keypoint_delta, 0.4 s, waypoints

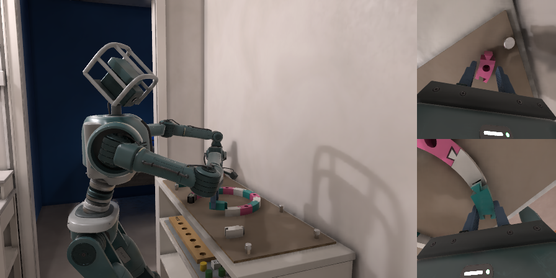R 27 457 1306, 0 100 0, -26 0 -97, 32. L 47 461 1884, 0 100 0, 93 0 -37, 44. Base. Camera 512, 0 14 99, 100 0 0

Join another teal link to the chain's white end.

R501522499497501492502501510 L500521500 B500500500
